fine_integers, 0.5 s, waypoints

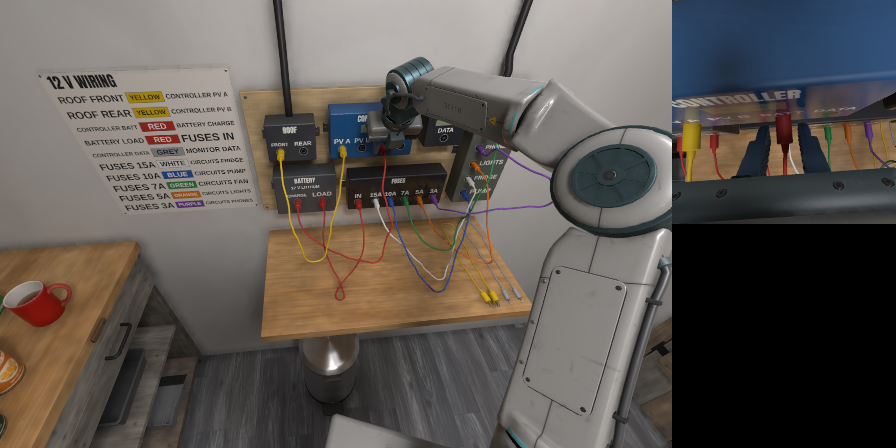R 688 227 1202, 49 19 -85, 36 -93 0, 28. Base. Head 15 43. Camera 4 171 1577, 71 18 -68, 25 -97 0
68758,22705,120238,-28779,-5296,-8202,2841,0,0,0,2536,7506

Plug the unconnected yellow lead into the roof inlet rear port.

63329,19889,121895,-29355,-3862,-8023,3241,9,0,0,2532,7506
